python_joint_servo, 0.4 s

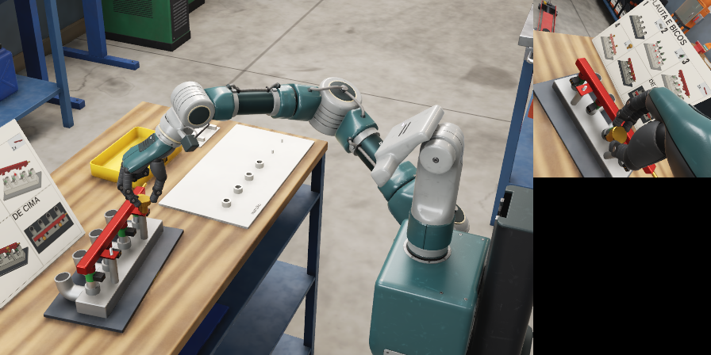R joints 117 32 -97 81 100 -64 17, 629 -31 186, 2 1 -100, 82 57 2, 18, tips 15 30 124, 24 62 125, 6 64 125, -10 43 56, -22 42 51. Torso joints 511. Base. Camera -80 1056 1053, 32 -78 -54, -92 -38 1
arm.servo_j([2.036, 0.559, -1.688, 1.418, 1.752, -1.119, 0.288])
arm.gripper.move(0.018)
arm.move_thumb(0.015, 0.030, 0.124)
arm.move_index(0.024, 0.062, 0.125)
arm.move_middle(0.006, 0.064, 0.125)
arm.move_ring(-0.010, 0.043, 0.056)
arm.move_little(-0.022, 0.042, 0.051)
torso.move(0.511)
base.move(0.000, 0.000, 0.000)

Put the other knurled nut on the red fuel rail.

arm.servo_j([1.984, 0.318, -1.626, 1.193, 1.834, -1.121, 0.102])
arm.gripper.move(0.003)
arm.move_thumb(0.017, 0.055, 0.115)
arm.move_index(0.022, 0.048, 0.120)
arm.move_middle(0.005, 0.049, 0.119)
arm.move_ring(-0.010, 0.042, 0.056)
arm.move_little(-0.021, 0.041, 0.051)
